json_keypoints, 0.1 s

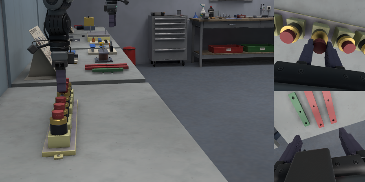R 348 -535 272, 0 0 -100, 0 -100 0, 94. L 420 557 133, 0 0 -100, 18 -98 0, 31. Base. Camera 120 1851 415, 4 -97 -22, -100 -3 -1
{"right": {"points": [348.3, -535.1, 391.7, 348.3, -478.1, 271.7, 348.3, -592.1, 271.7]}, "left": {"points": [420.1, 557.1, 252.6, 424.2, 532.3, 132.5, 415.3, 582.1, 132.6]}, "base": [0.0, 0.0, 0.000]}

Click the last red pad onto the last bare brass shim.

{"right": {"points": [348.2, -535.4, 391.6, 348.2, -478.4, 271.6, 348.2, -592.4, 271.6]}, "left": {"points": [420.1, 556.8, 250.7, 421.5, 546.8, 130.7, 417.9, 567.1, 130.7]}}
